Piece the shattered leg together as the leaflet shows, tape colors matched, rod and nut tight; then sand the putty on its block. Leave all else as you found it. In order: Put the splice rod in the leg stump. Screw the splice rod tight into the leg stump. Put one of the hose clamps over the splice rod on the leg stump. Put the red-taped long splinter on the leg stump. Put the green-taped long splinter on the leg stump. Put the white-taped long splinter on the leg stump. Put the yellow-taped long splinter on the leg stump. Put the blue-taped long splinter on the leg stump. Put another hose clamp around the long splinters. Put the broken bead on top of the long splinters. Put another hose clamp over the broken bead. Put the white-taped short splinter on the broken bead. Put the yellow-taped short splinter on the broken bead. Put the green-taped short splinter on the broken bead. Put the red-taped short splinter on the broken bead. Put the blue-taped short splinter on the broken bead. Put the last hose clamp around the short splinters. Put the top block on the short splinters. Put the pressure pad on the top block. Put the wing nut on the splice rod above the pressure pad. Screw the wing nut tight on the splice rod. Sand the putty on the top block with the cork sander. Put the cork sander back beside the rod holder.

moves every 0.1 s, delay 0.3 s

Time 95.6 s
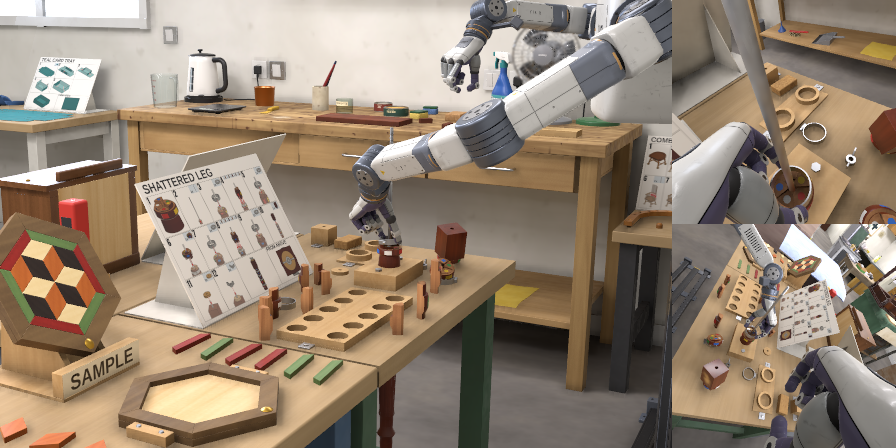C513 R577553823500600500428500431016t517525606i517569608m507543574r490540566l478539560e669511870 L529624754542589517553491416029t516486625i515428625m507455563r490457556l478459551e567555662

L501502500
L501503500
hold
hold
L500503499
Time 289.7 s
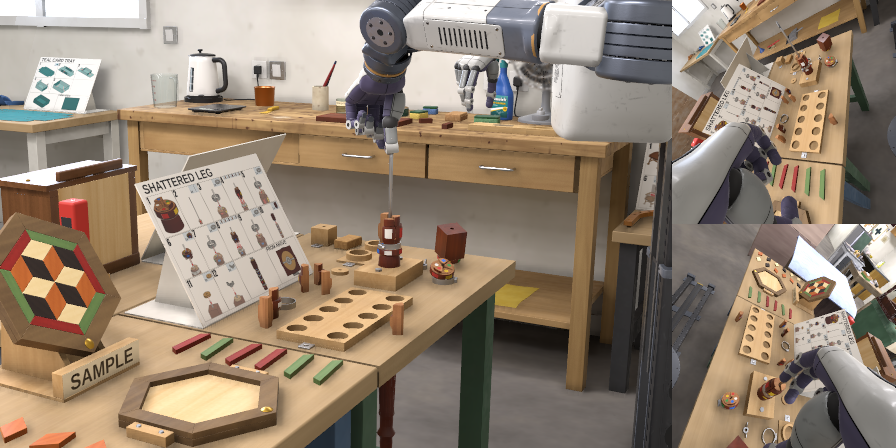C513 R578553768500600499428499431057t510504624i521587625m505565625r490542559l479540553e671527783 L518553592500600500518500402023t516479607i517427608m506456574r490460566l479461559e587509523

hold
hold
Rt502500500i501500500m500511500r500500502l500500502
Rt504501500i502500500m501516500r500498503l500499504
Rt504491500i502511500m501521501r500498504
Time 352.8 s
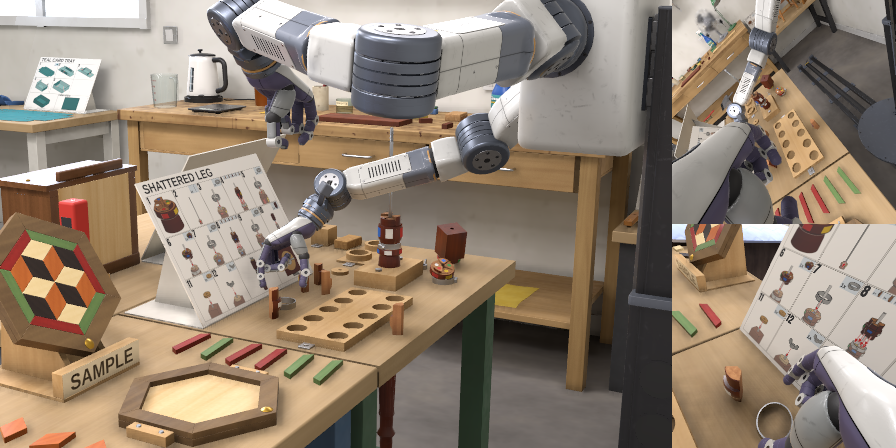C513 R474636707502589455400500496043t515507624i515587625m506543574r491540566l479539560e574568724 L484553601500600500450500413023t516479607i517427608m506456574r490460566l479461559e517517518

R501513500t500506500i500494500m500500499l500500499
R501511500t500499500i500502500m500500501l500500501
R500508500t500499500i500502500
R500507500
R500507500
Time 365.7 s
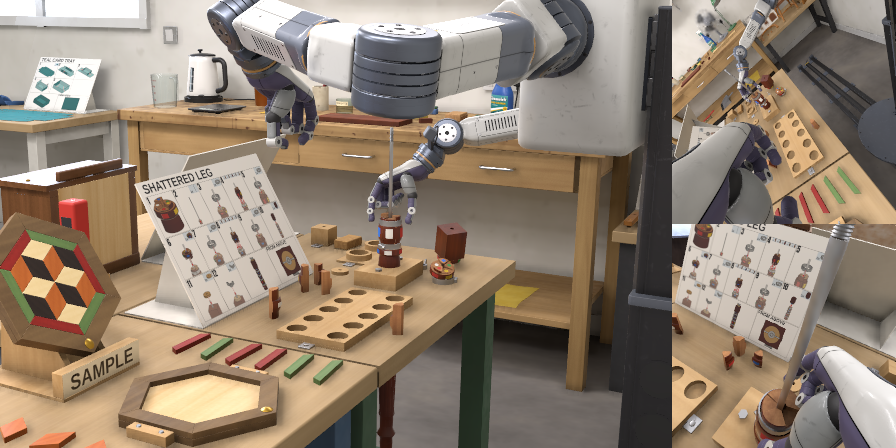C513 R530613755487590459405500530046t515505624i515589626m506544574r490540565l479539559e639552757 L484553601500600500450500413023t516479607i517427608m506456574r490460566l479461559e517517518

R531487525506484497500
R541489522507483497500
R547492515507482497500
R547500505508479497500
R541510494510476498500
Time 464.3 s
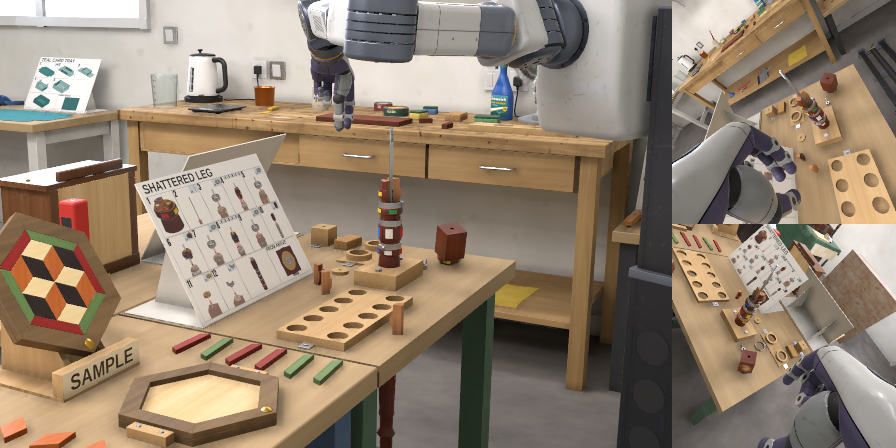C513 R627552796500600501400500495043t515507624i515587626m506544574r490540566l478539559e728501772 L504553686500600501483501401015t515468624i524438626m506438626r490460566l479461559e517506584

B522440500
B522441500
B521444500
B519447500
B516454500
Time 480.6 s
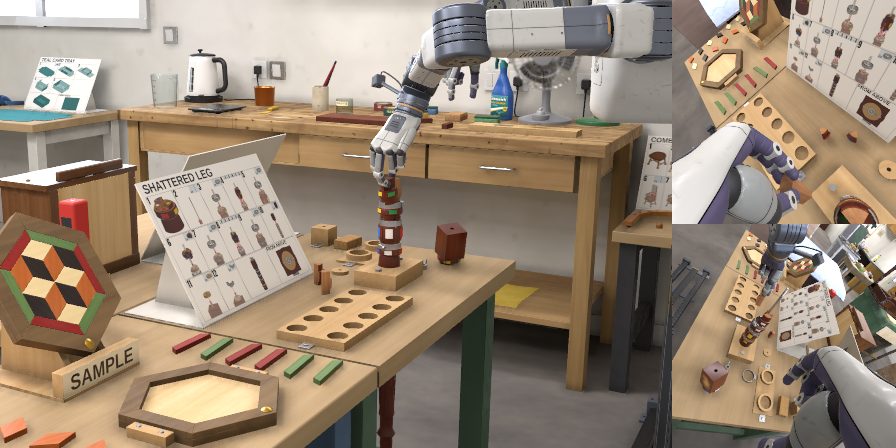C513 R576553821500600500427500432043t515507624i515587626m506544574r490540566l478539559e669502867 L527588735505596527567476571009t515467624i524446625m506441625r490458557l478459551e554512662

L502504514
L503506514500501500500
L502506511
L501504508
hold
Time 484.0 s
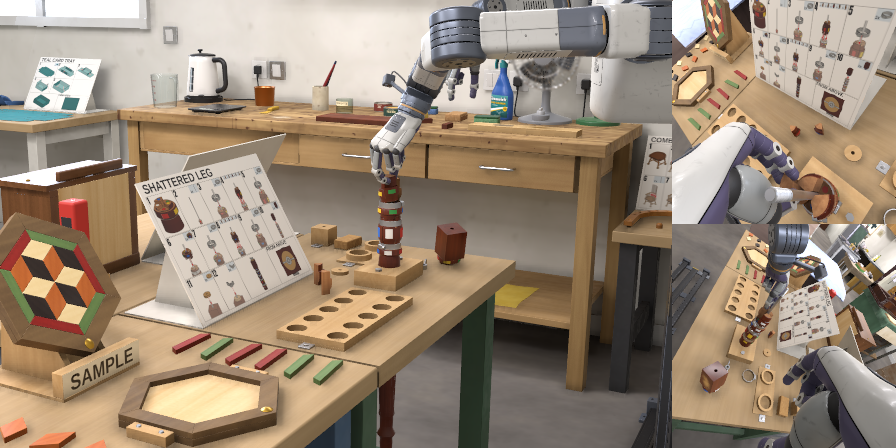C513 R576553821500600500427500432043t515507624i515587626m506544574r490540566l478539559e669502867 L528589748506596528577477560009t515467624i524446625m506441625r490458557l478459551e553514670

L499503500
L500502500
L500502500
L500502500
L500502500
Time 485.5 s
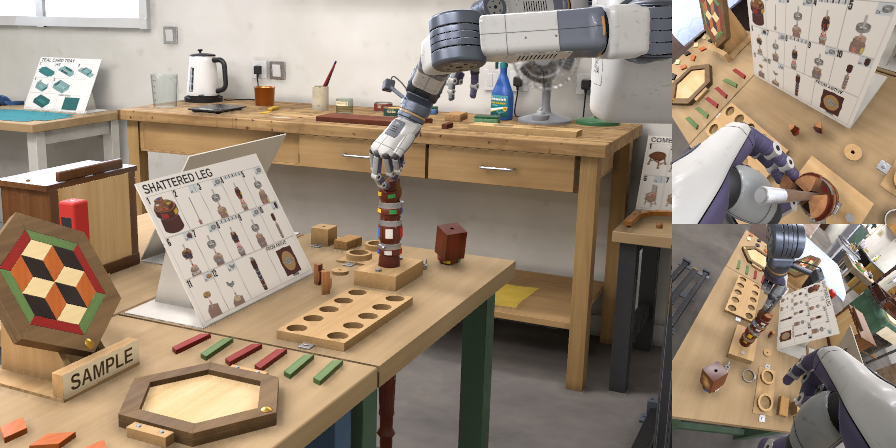C513 R576553821500600500427500432043t515507624i515587626m506544574r490540566l478539559e669502867 L528592748506596528577477560011t514469624i524445625m506441625r490458557l478459551e553515671

Li500498500m499500500
Li500498500
hold
Li499498500m499500500
Li499498500
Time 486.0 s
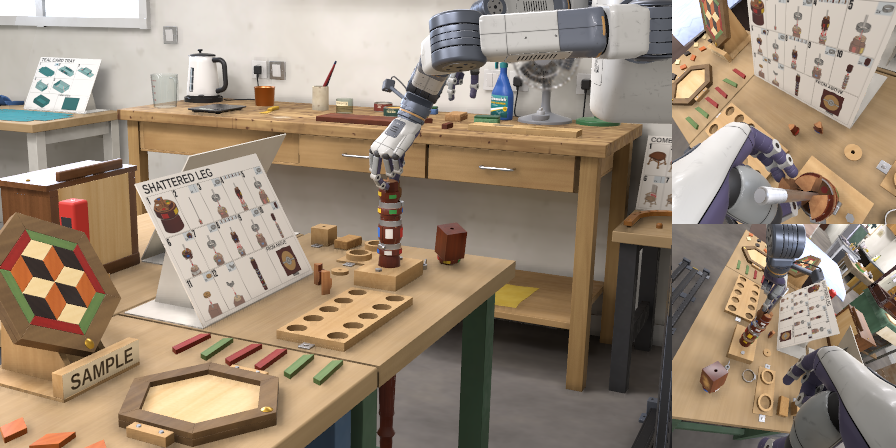C513 R576553821500600500427500432043t515507624i515587626m506544574r490540566l478539559e669502867 L528592748506596528577477560017t514472624i524443625m505439625r490458557l478459551e553516671

hold
Li499498500
Li499498500
Li499496500
Li499496500
hold
Li499496499
Li499496500
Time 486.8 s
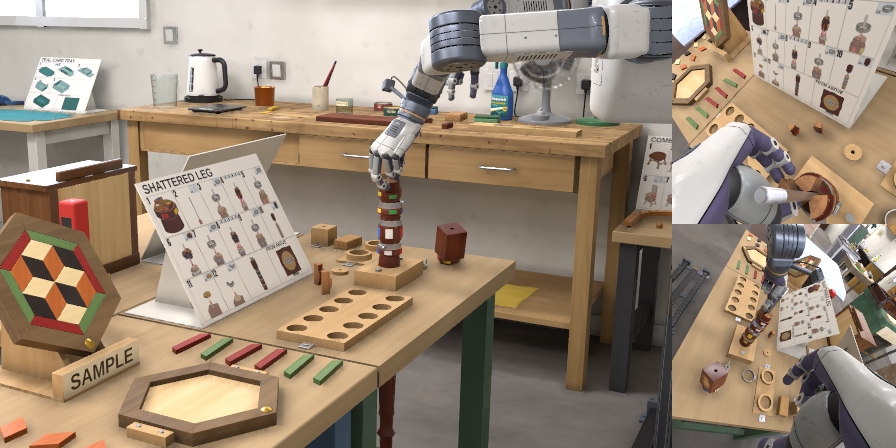C513 R576553821500600500427500432043t515507624i515587626m506544574r490540566l478539559e669502867 L528592748506596528577477560019t514472624i522438625m504439625r490458557l478459551e553515671

Li500495500
Li500494500
Li500495500
hold
hold
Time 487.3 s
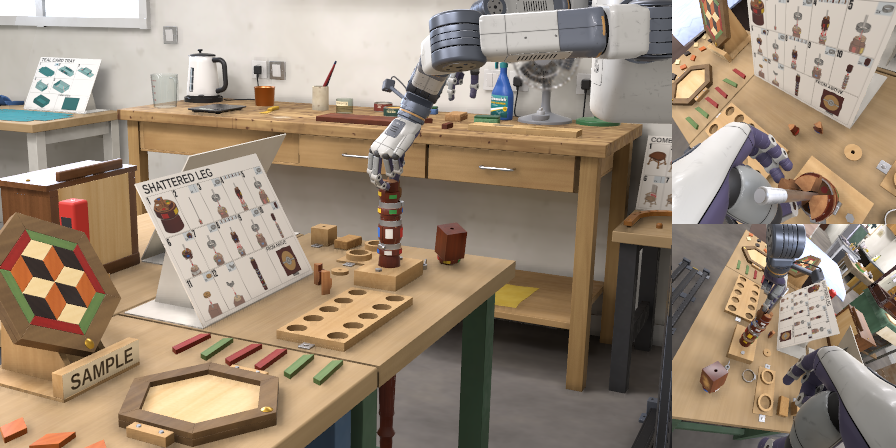C513 R576553821500600500427500432043t515507624i515587626m506544574r490540566l478539559e669502867 L528592748506596528577477560022t514472624i521431625m504439625r490458557l478459551e553515671

L501500501498499501500
L501500503496499502500
L502500504495500502500
L502500504495500502500
L502500503495500503500
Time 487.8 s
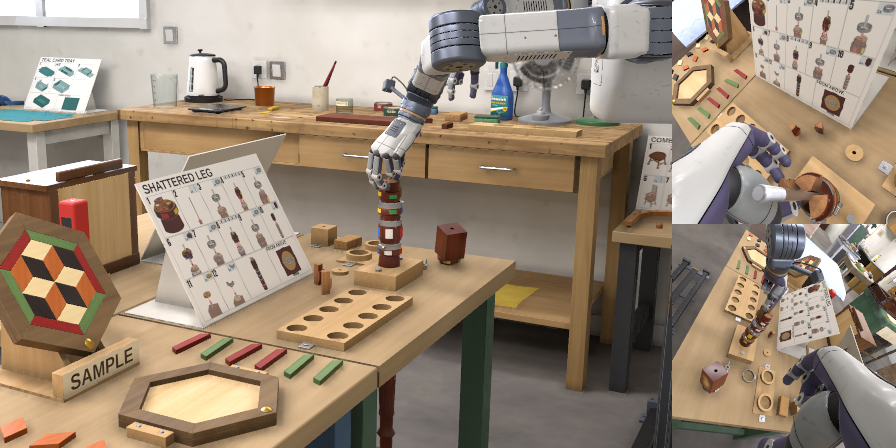C513 R576553821500600500427500432043t515507624i515587626m506544574r490540566l478539559e669502867 L528592748505596527577479561024t514472624i521426625m504439625r490458557l478459551e553515671

L502500503494500503500
L502500504494500503500
L502500504494499503500t501500501
L501500505495499502500
L501500504495500501500
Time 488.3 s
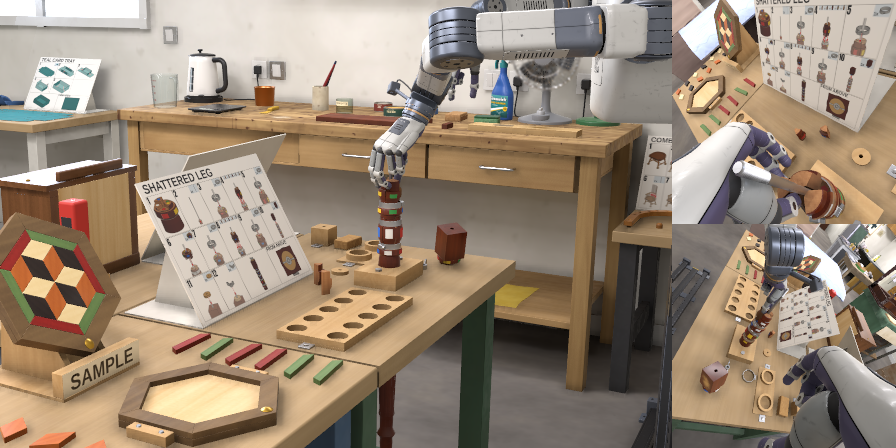C513 R576553821500600500427500432043t515507624i515587626m506544574r490540566l478539559e669502867 L529592749501598517577488562024t514472624i521426625m504439625r490458557l478459551e553515678

L500500502496500501500
hold
Lt501500499
hold
Lt501500498
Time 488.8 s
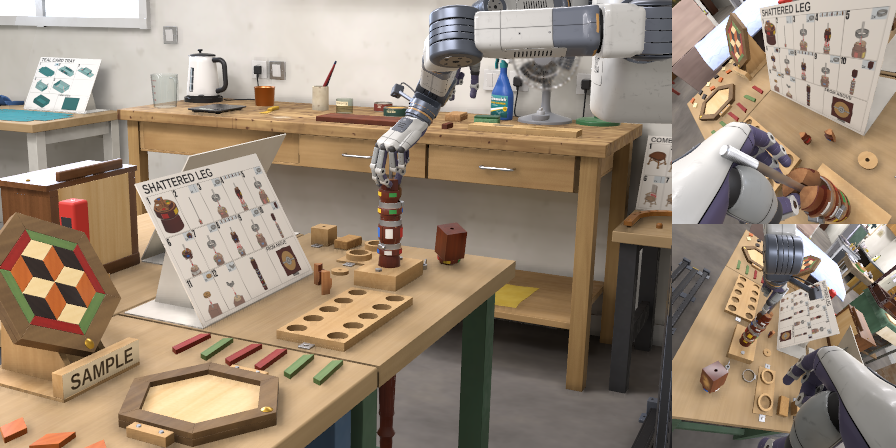C513 R576553822500600500427500432043t515507624i515587626m506544574r490540566l478539559e669502867 L530592750497599510577496563025t514472625i521426625m504439625r490458557l478459551e554514684

Lt500505499m500496500
Lt499508499
Lt498511500m500495500
Lt499506501
Lt499499501m500498500
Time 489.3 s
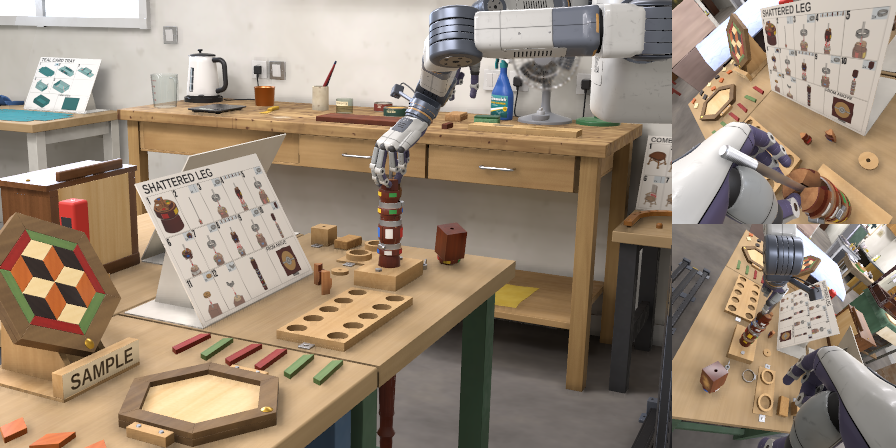C513 R576553821500600500427500432043t515507624i515587626m506544574r490540566l478539559e669502867 L530592750497599510577496563028t515475623i521426625m504437625r490458557l478459551e554514684

Lt499494501
hold
Lt500496500
Lt501496500
Lt501496500
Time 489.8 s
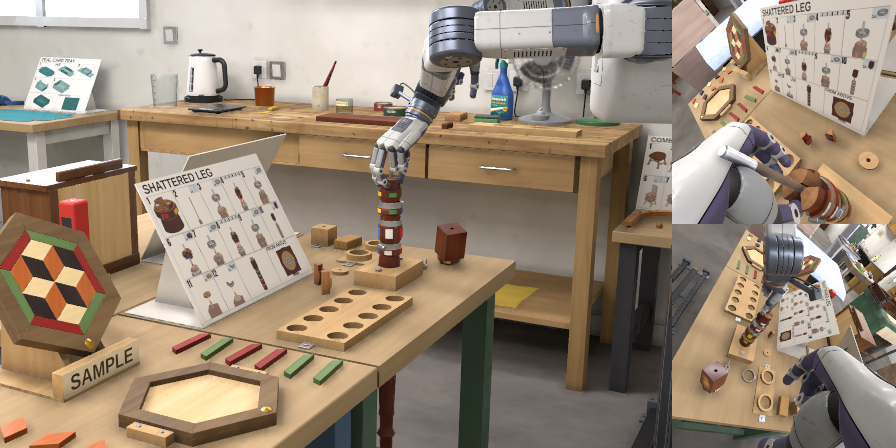C513 R576553821500600500427500432043t515507624i515587626m506544574r490540566l478539559e669502867 L530592750497599510577496563033t513478624i521426625m504433625r490458557l478459551e554514684

Lt501497500
Lt501499500
Lt501502500
Lt501505500
L500498500t500507500
L500494499t500507500
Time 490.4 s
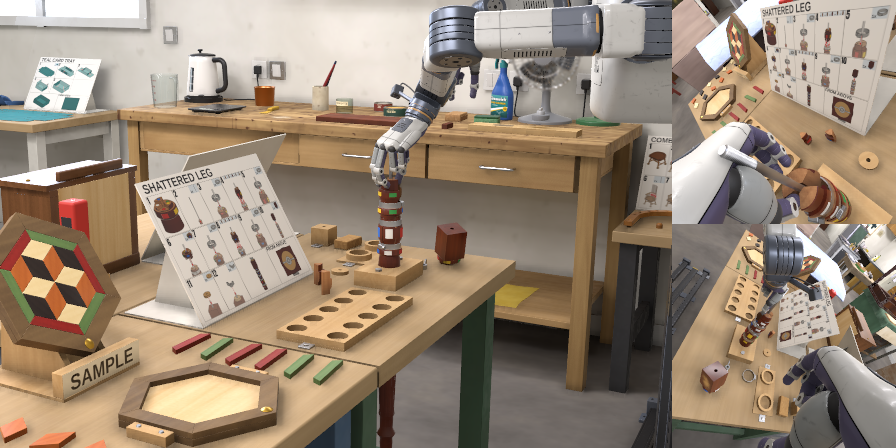C513 R576553821500600500427500432043t515507624i515587626m506544574r490540566l478539559e669502867 L530592750497599510577496563028t514473624i521426625m504433625r490458557l478459551e554514684

L500491499t500503500
L500489499t499498500
L500490499t499494500
L500491499t499495500
L500494499t499498500
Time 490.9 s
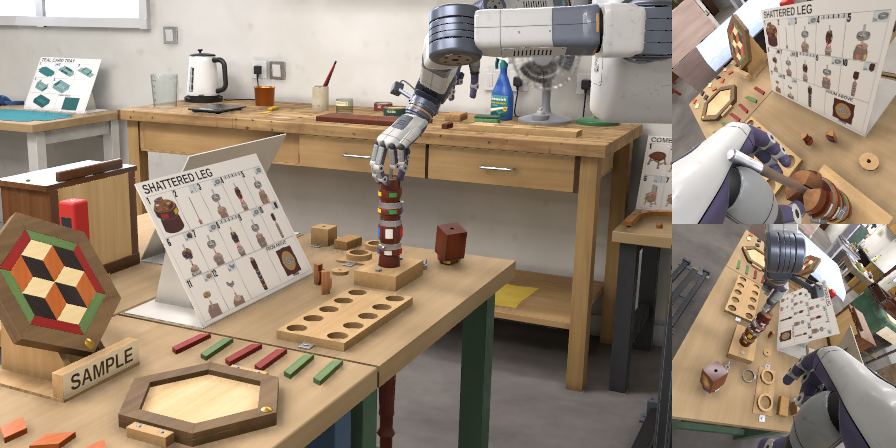C513 R576553821500600500427500432043t515507624i515587626m506544574r490540566l478539559e669502867 L530590750497599510577496563036t514481624i521426625m504433625r490458557l478459551e554513684

hold
hold
hold
L501497495
L502495491t501500500
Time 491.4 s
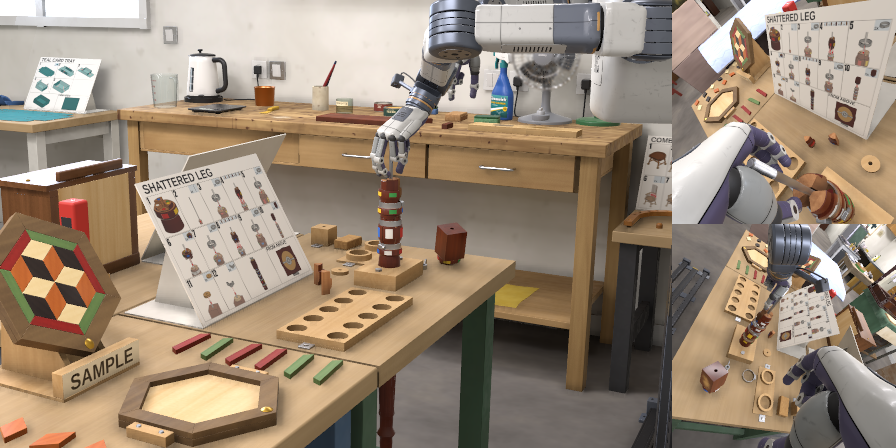C513 R576553821500600500427500432043t515507624i515587626m506544574r490540566l478539559e669502867 L530586749497599510577496563031t513476624i521426625m504433625r490458557l478459551e553511683

L502494490
L501496492501499500500t500501500
L500499494504495499500t499500500
L500502494508490498500
L500503491513483496500
L500503488516478496500
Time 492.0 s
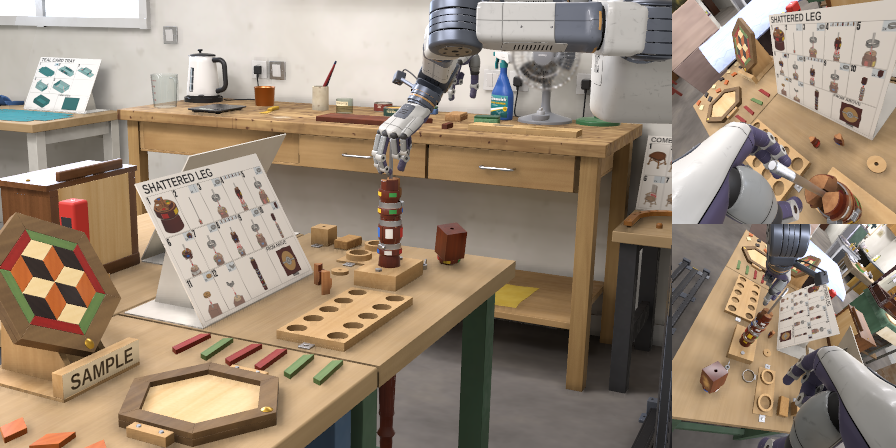C513 R576553821500600500427500432043t515507624i515587626m506544574r490540566l478539559e669502867 L530584746497599510577495564031t514476624i521426625m504433625r490458557l478459551e553509679

L500503486517475495500
L499503484517473495500
L499502484517473495500
L499501483516472495500
L499500482515471495500
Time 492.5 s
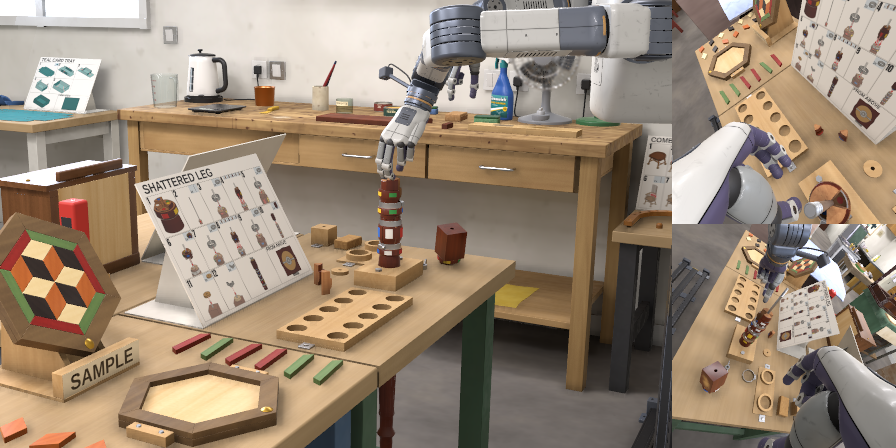C513 R576553821500600500427500432043t515507624i515587626m506544574r490540566l478539559e669502867 L530585742496595532553475581031t513476624i521426625m504433625r490458557l478459551e553514668

L498499481514471494500
L498499480514471494500
L498499479513471494500
L499498478512471494500e510505473
L499497478512471494500
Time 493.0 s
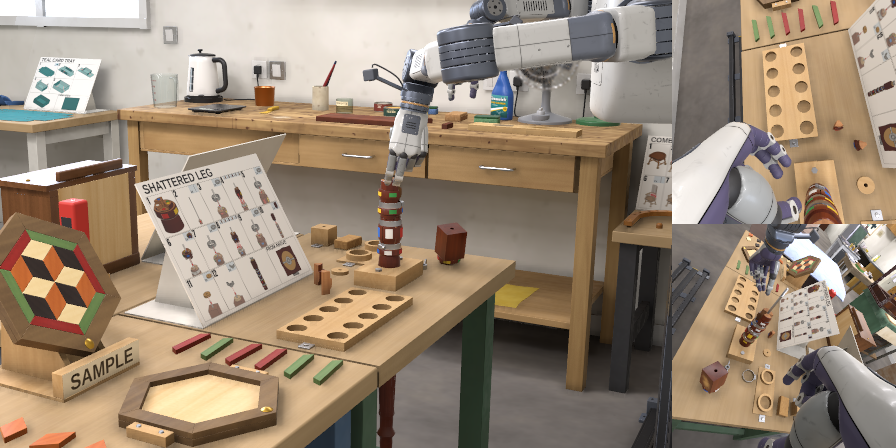C513 R576553821500600500427500432043t515507624i515587626m506544574r490540566l478539559e669502867 L529585734482584552505448585031t513476624i521426625m504433625r490458557l478459551e556520652

L499497477511470493500
L500497476511470493500
L500496474510470493500
L501496474510470493500
L502496474509470492500
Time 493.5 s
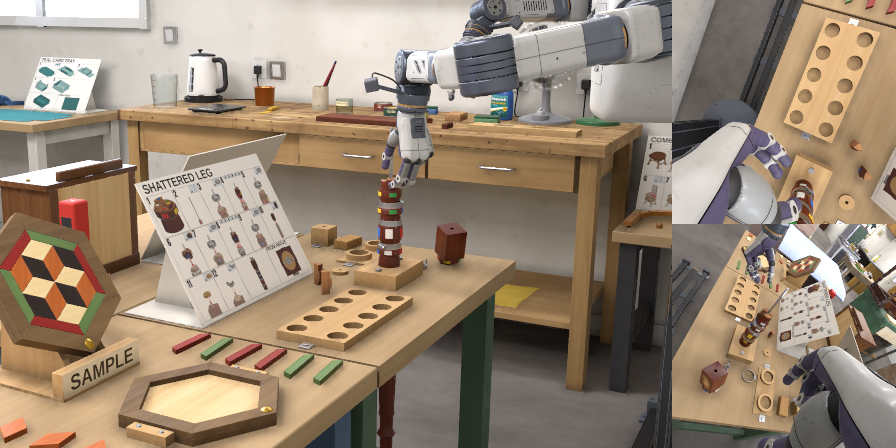C513 R576553821500600500427500432043t515507624i515587626m506544574r490540566l478539559e669501867 L528583722462575555458433562031t513476624i521426625m504433625r490458557l478459551e562524637

L503495473509470492500
L503494473509470491500
L504494473508469491500
L505494473508470491500
L506493473508470491500e521494476
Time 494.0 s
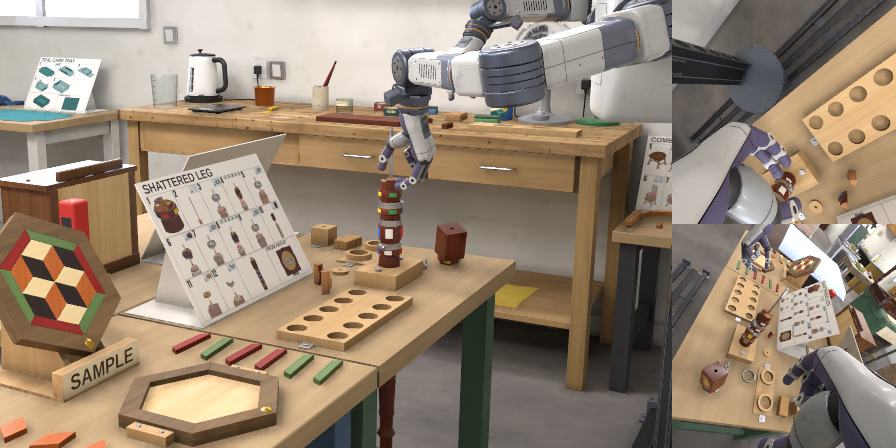C513 R576553821500600500427500432043t515507624i515587626m506544574r490540566l478539559e669501867 L528581708445572541427434517031t513476624i521426625m504433625r490458557l478459551e570526623

L507493473508470491500e522493477
L507492473507470490500e523492477
L508491473507469490500
L509490474507470490500
L510489475508470490500
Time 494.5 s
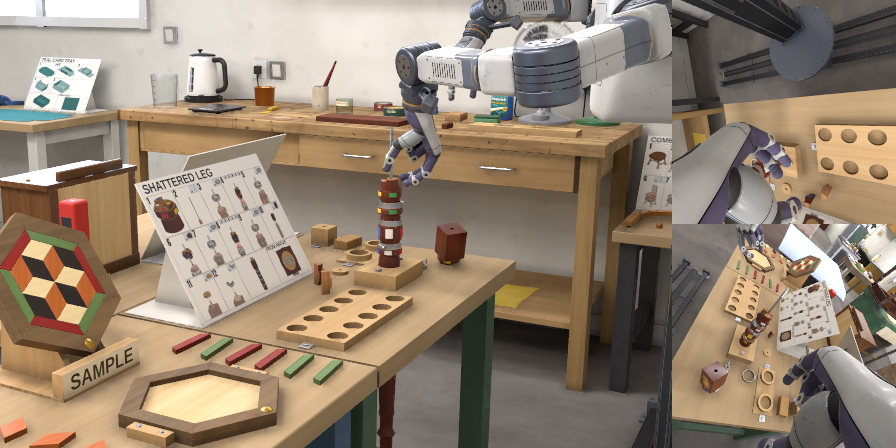C513 R576553821500600500427500432043t515507624i515587626m506544574r490540566l478539559e669501867 L530578693440578520422448466031t513476624i521426625m504433625r490458557l478459551e581524610

L510488475508470490500
L511487475507471489500
L512487476507470489500
L512486478507470489500
L513485479508470489500
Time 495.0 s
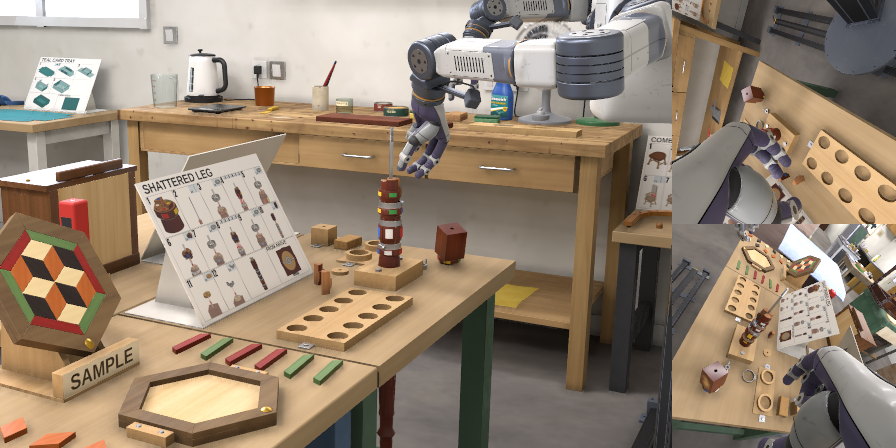C513 R576553821500600500427500432043t515507624i515587626m506544574r490540566l478539559e669501867 L535573679450587500446469422031t513476624i521426625m504433625r490458557l478459551e594520600

L514483480508471489500
L514482481508471489500
L513481483508471489500
L512482485508473490500
L511484488507477491500
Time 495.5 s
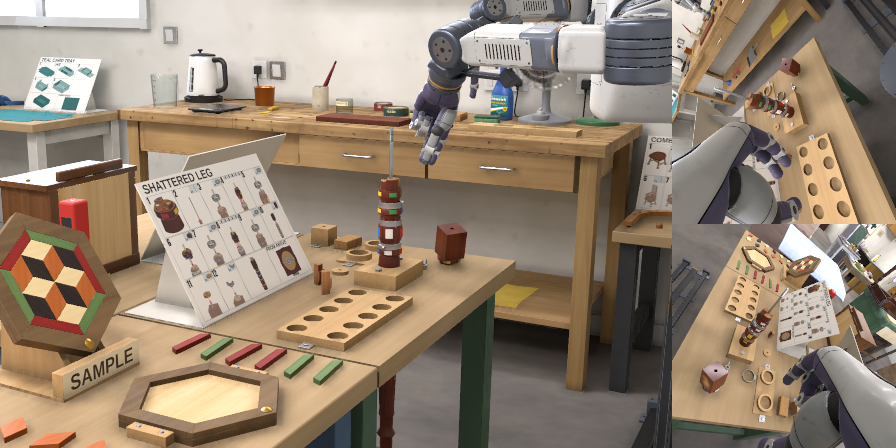C513 R576553821500600500427500432043t515507624i515587626m506544574r490540566l478539559e669501867 L543565667472595491490487401031t513476624i521426625m504433625r490458557l478459551e610514592

L510485490506479492500
L508487492505483493500
L506489494504486494500
L505492496503489495500
L504494497502492497500
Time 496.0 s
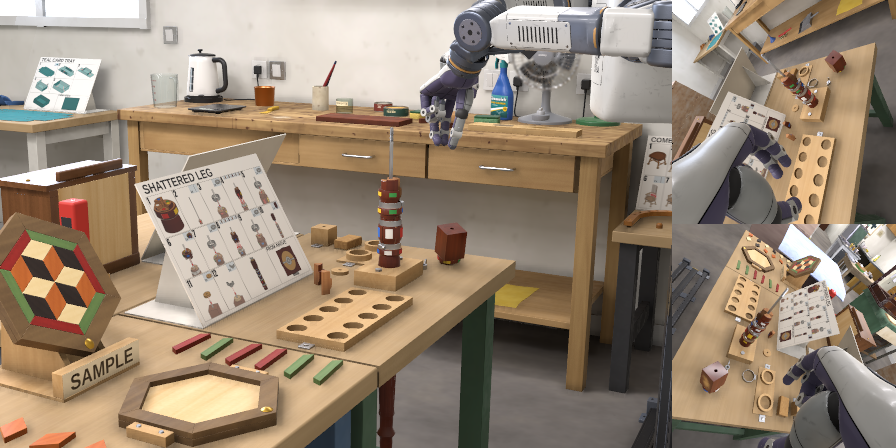C513 R576553821500600500427500432043t515507624i515587626m506544574r490540566l478539559e669501867 L550556660492600495534498406031t513476624i521426625m504433625r490458557l478459551e623509588

L502497498501496498500
hold
L500500500500500500500
hold
hold
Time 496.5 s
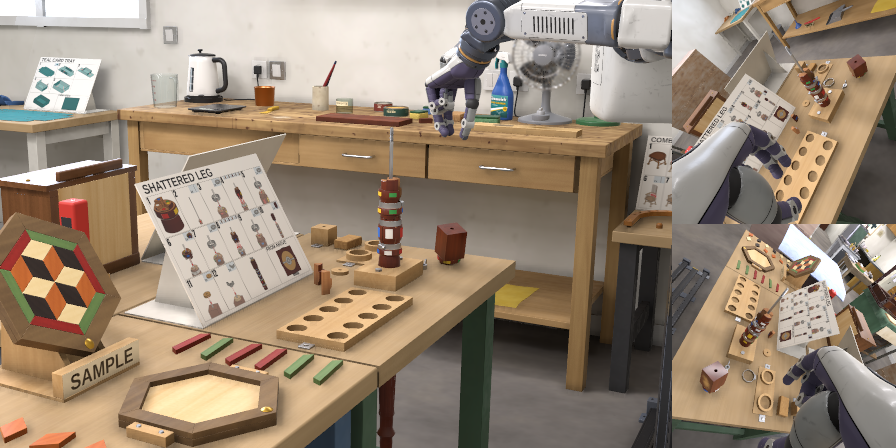C513 R576553821500600500427500432043t515507624i515587626m506544574r490540566l478539559e669501867 L553553658500600500550500414031t513476624i521426625m504433625r490458557l478459551e628507588

B501504500
B505514500
B511529500
B515542500
B518550501
B519551501
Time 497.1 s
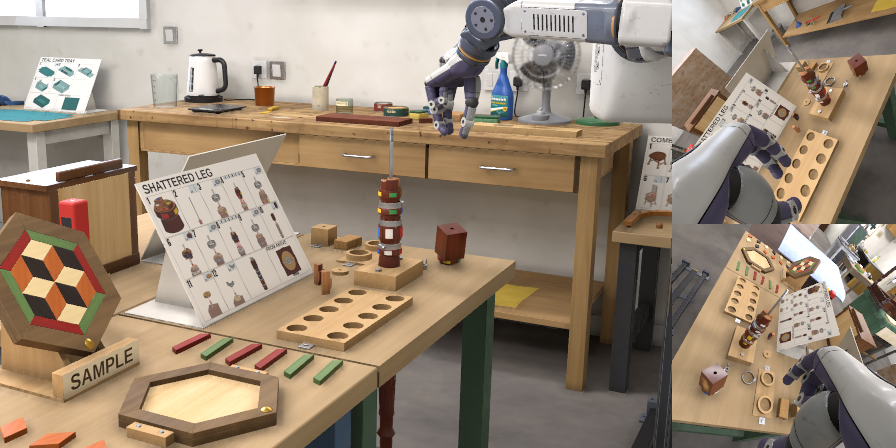C513 R575553819499600499427499432043t515507624i515587626m506544574r490540566l478539559e668501865 L552552655500600499550499414031t513476624i521426625m504433625r490458557l478459551e627507585

B517548500
B514539500
B510526500
B504511500
hold
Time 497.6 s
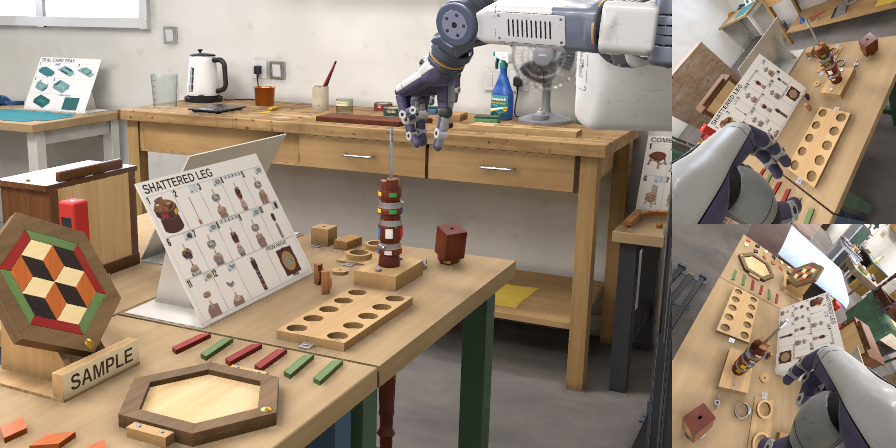C513 R560553792500600500427500431043t515507624i515587626m506544574r490540566l478539559e655501841 L537553628500600500551500414031t513476624i521426625m504433625r490458557l478459551e615507561

hold
hold
hold
hold
hold
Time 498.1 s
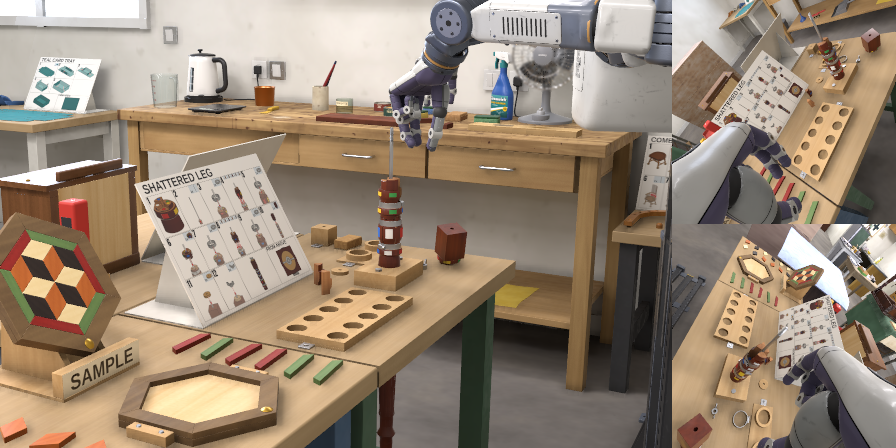C513 R559553789500600500427500431043t515507624i515587626m506544574r490540566l478539559e651501834 L536552626500600500551500414031t513476624i521426625m504433625r490458557l478459551e611507555

hold
hold
hold
Rt500498500i501502500m500500503
Rt500493500i503509500m499502519
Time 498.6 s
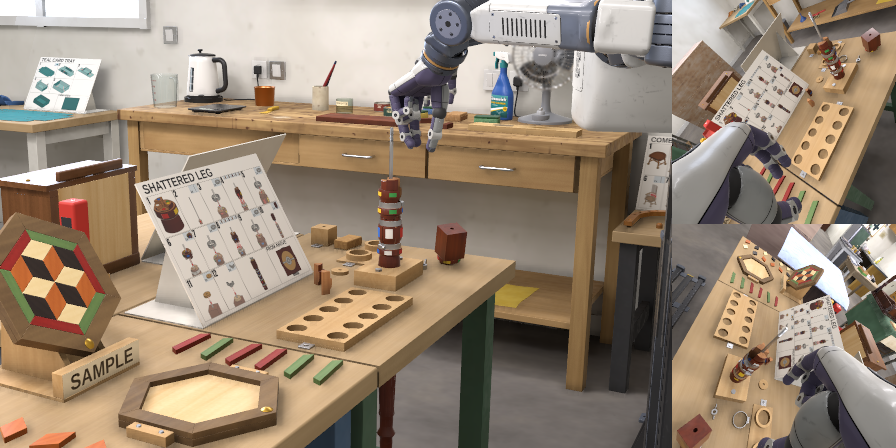C513 R558553788500600500427500431043t515507624i515587626m506544574r490540566l478539559e651501834 L535553625500600500551500414031t513476624i521426625m504433625r490458557l478459551e611507555

Rt500486500i506512500m498523541
Rt500484499i506516499m499547544
Rt500488498i505510498m501558528
Ri503506499m502535509
Rm501519501
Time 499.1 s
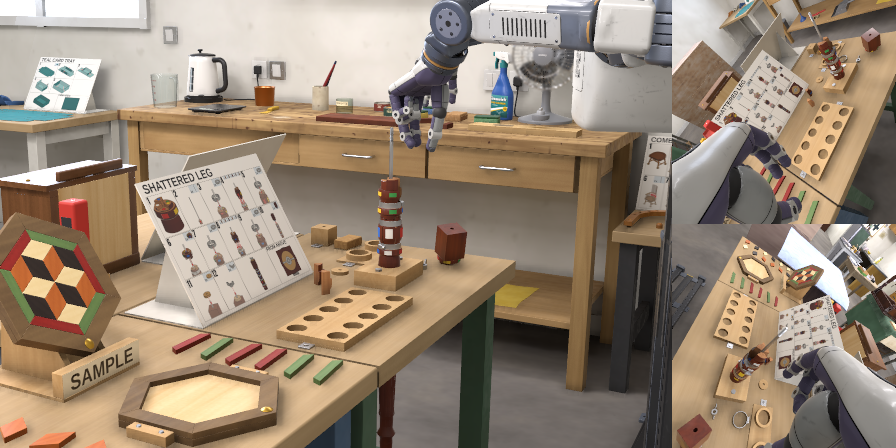C513 R558553788500600500427500431065t515496625i520597626m505555608r490540566l478539559e651501834 L535553625500600500551500414031t513476624i521426625m504433625r490458557l478459551e611507555

hold
R499500499t500504501i500493501m500495499
R493499497500503500500t500512501i500488501m500489499 L500500500500504500500
R485498493499506500500t500516501i500487500m500489499 L500500501500509500500
R472497487499510499500t500513500i500488500m500487500 L500500501500514500500
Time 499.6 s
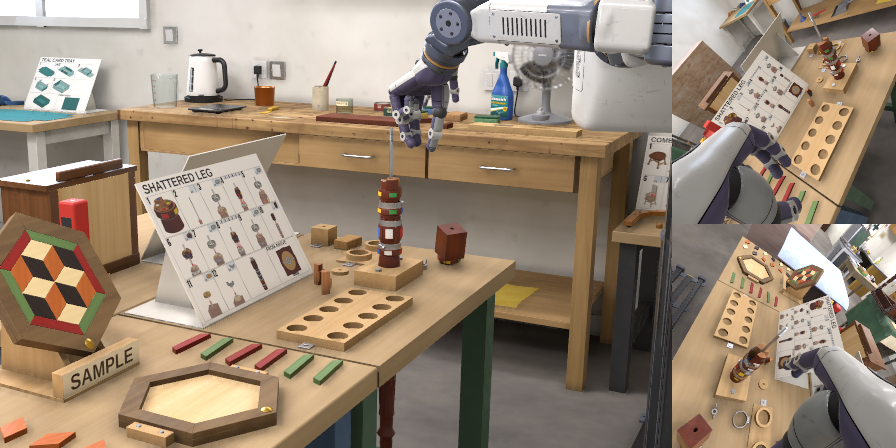C513 R558553789500600500427500431096t515488623i524606624m506605626r490540566l478539559e651501834 L535553625500600500551500414031t513476624i521426625m504433625r490458557l478459551e611507555

R462497482499514499500t500512500i500488500m500487501 L499500501500517500500
R454496478499518499500t500513500i500487500m500488500 L499500501500517500500
R451495476498519499500t500513500i500488500m500488500 L499500500500514500500
R450494475498520499500t500511500i500488500m500488500 L500500500500510500500
R450495475498520499500t500509500i500495500m500490500 L501500500500507500500
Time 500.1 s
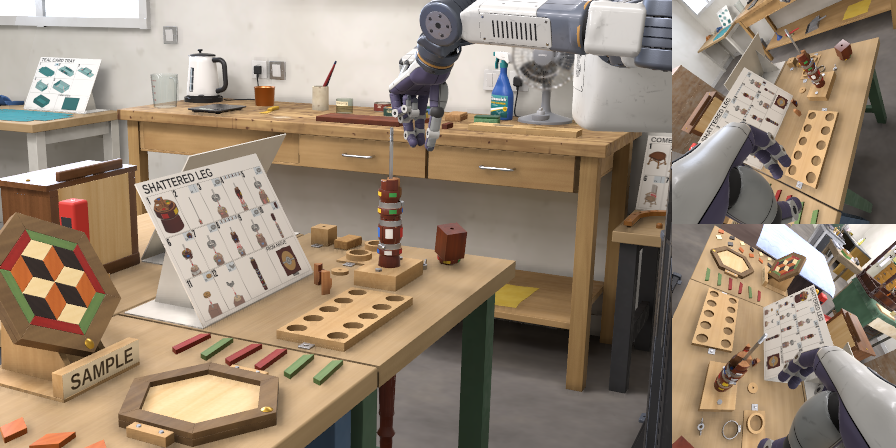C513 R546552783501600498417500444061t515508624i524584625m506584625r490540566l478539559e639514836 L535552625500600500531500405031t513476624i521426625m504433625r490458557l478459551e608508555

R451499474498521500500t500502500i500495500m500495500
R453506473499522500500t500503500i500497500
R459518471498523500500t500500499i500499500e455515473
R467529471498523500500t500506499i500498499m500497499r500500499l501500499
R477539473498522501500t500501500i500499500m500499500r499500500l501500500 L500500500
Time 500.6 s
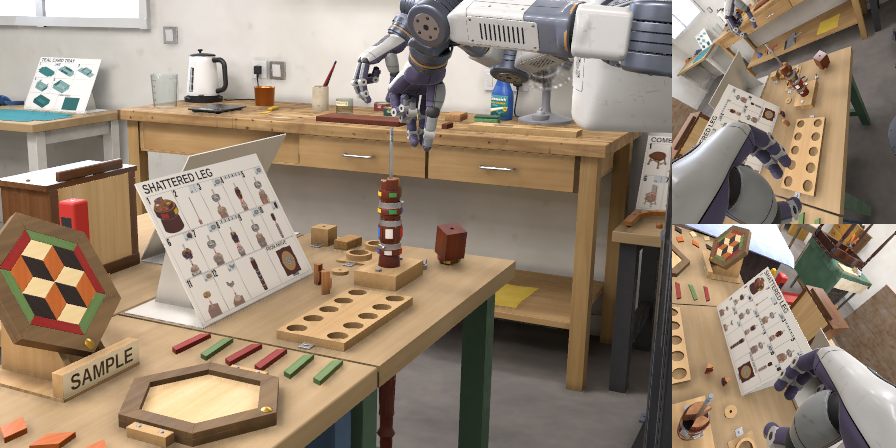C513 R520550770502600493402500478034t515521624i524571625m506569625r490540566l478539559e606533827 L536552625499600500518500402031t513476624i521426625m504433625r490458557l478459551e604509556

R485545475498521501500t501506499i500497499m500497499r500500499l500500499
R490550476498520501500t500500501i500500501m500501501r500500501l500500501
R491551476499519501500t500503500i500499500m500499500r501500500l500499500
R491550476499519501500t500498501i500501501m500502501r500500501l500500501
R491549475498519501500
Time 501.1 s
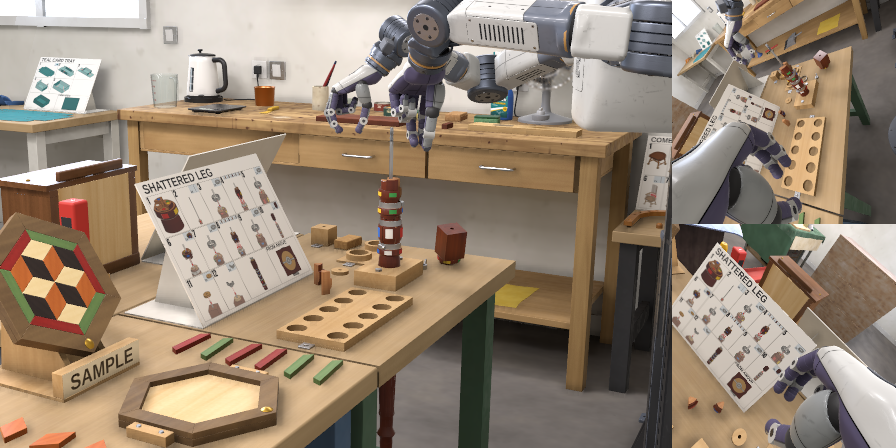C513 R506567755498599489402500517026t515526623i524568625m506567625r490540565l479540559e589543814 L535552625499600500518500402031t513476624i521426625m504433625r490458557l478459551e604510556

R491550476498520501500i500501500e491526467
R491550476498520501500e492524465
R491549477499519502500e493523463
R491549476499519502500e494523460
R492545478499518501500e495520460
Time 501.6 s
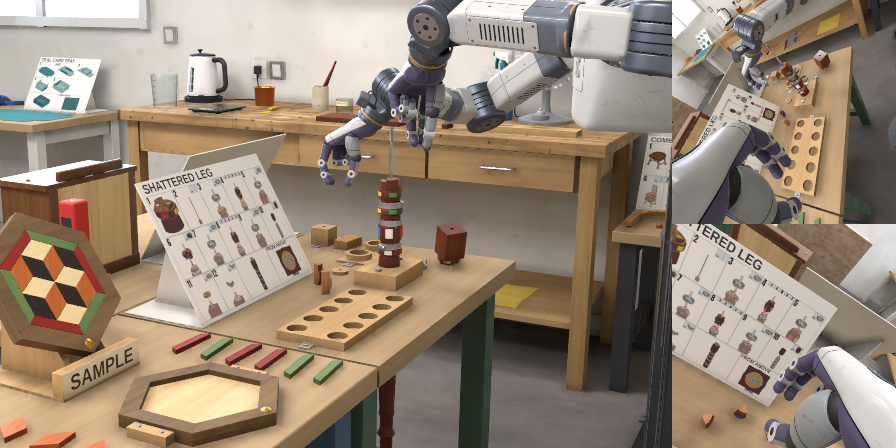C513 R501596742492599487415500553029t515525624i524569625m506569626r490540566l478539560e583560794 L535552625499600500518500402031t513476624i521426625m504433625r490458557l478459551e604510556

R493540479499516501500e496516462
R494536483499514502500e497512466
R495532486499512502500e498509471
R497526491499508501500
R498522495
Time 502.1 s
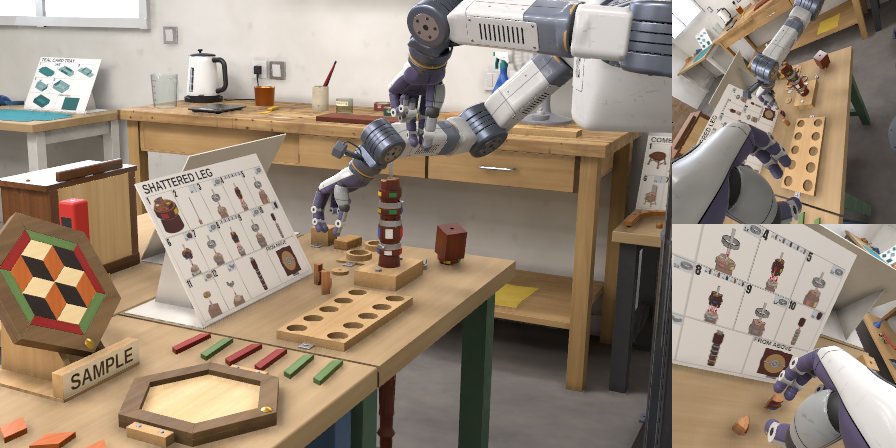C513 R497617731487598488433500575029t515525624i524569625m506569626r490540566l478539560e581569778 L535552625500600500518500402031t513476624i521426625m504433625r490458557l478459551e604509556

R499516498
R500510500
R501505500
hold
R500500500
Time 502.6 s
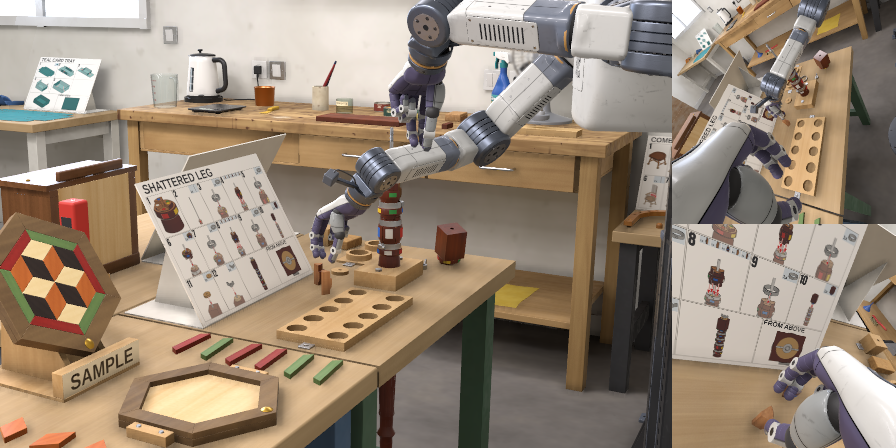C513 R495629728485598489441500581029t515525624i524569625m506569626r490540566l478539560e581572768 L535552625499600500518500402031t513476624i521426625m504433625r490458557l478459551e604509556

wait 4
R500499500
hold
hold
hold
R499505499t500503499i500499500m500498499
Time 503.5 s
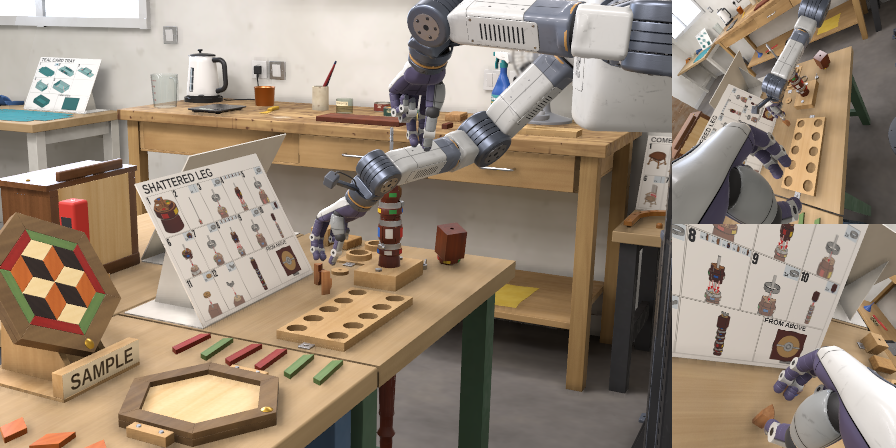C513 R495629728485598489441500580029t515525624i524569625m506569626r490540566l478539560e581572768 L535552625499600500518500402031t513476624i521426625m504433625r490458557l478459551e604509556

R499511499500499500500t500508498i500497499m500496498r500500498l501500498
R500512498t500503500i500499500m500498500r500500499l501500500
R500510499t500506499i500497499m500498499r500500498l500500499
R500509500t501509498i499495499m500496499r500500497l500500497
R500508501t500496501i500500501m500501501r500500501l500500501
R500507500i500502501
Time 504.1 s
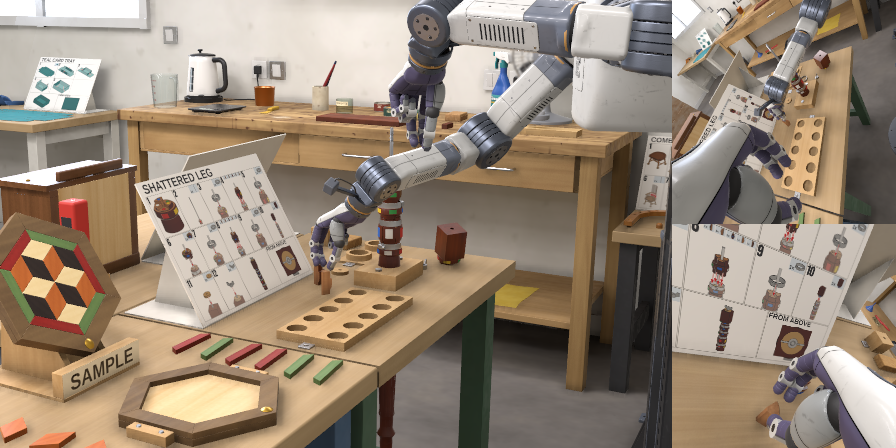C513 R495633727485598488440500580022t515530624i524567625m506566625r490540565l479539559e581573766 L535552625499600500518500402031t513476624i521426625m504433625r490458557l478459551e604509556

R500506499r500500502l500500502
hold
R500501500
hold
hold
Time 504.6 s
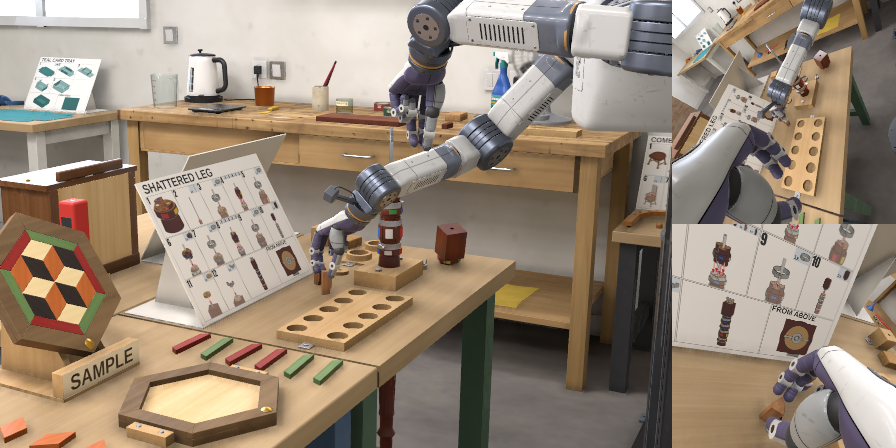C513 R495636728485598489440500580025t515527624i523567625m506567626r490540566l479539560e582574765 L535552625499600500518500402031t513476624i521426625m504433625r490458557l478459551e604509556

Rt500506500i500495500m500494500
hold
Rt500506500i500495500m500494500
Rt500505500i500495500m500494500
Rt500505500i500495500m500494500
Rt500505500i500495500m500494500
Rt500503499i500499500m500498499
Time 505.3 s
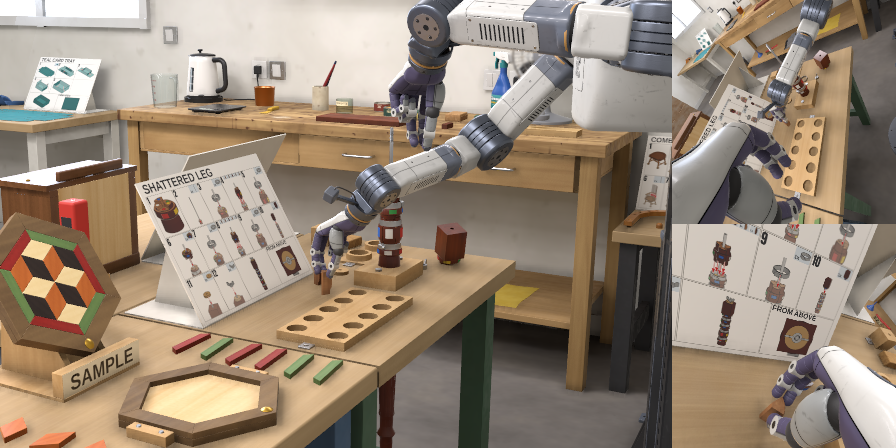C513 R495636728485598488440500580014t515532625i523562625m506561626r490540566l479539559e582574765 L535552625499600500518500402031t513476624i521426625m504433625r490458557l478459551e604509556

Rt500507498i499498499m500497498r500500499l500500499
Rt501510496i499496498m500496497r500500497l501500497
hold
Rt500510497i499494498m500494498r500500497l501501497
Rt500509498r500500497
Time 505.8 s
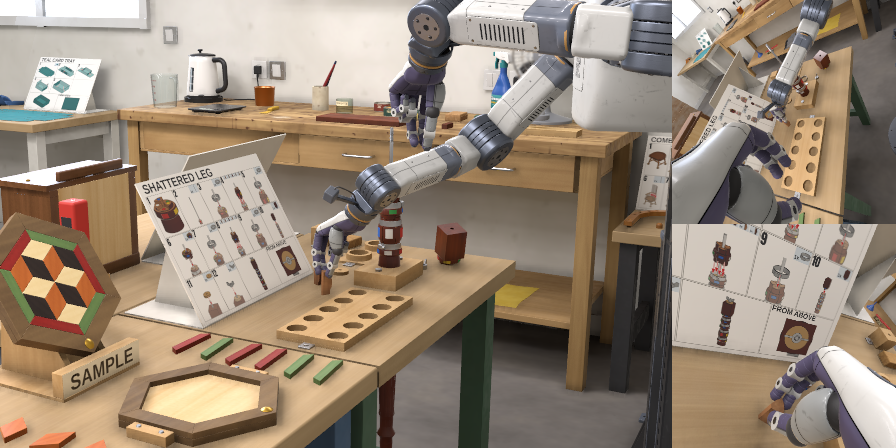C513 R495636728485598488440500580008t515535625i524559626m506557626r490540565l478539559e582574765 L535552625499600500518500402031t513476624i521426625m504433625r490458557l478459551e604509556

Rl500500498
Rr500500497l500500498
hold
Rr500501497l500501498
R500496500
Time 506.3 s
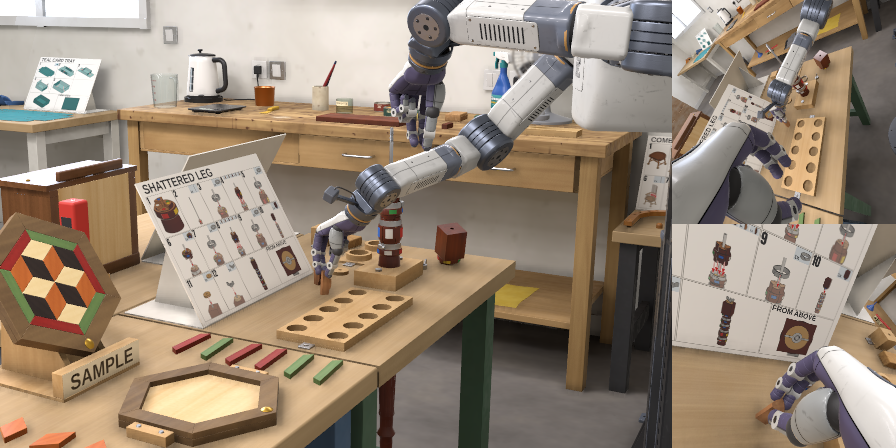C513 R495636728485598488440500580007t516536625i524558625m506556626r490540561l479540555e582574765 L535552625499600500518500402031t513476624i521426625m504433625r490458557l478459551e604509556

R500491500
R500490500r500501499l500501498
R500492500
hold
Rr499501499
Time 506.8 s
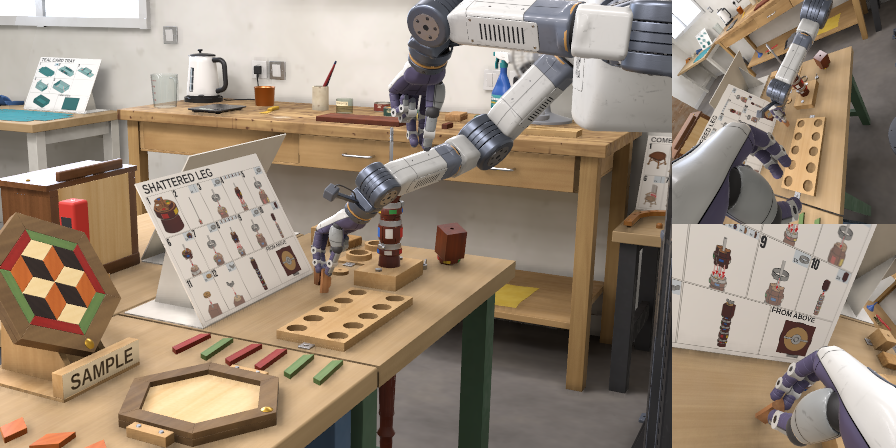C513 R495635727485598488440500580007t516536625i524558625m506556626r490541558l479541552e582574765 L535552625499600500518500402031t513476624i521426625m504433625r490458557l478459551e604509556

R500500501
hold
hold
R500492500501497500500e498496508
R501482501501493500500
R501468503500487500500
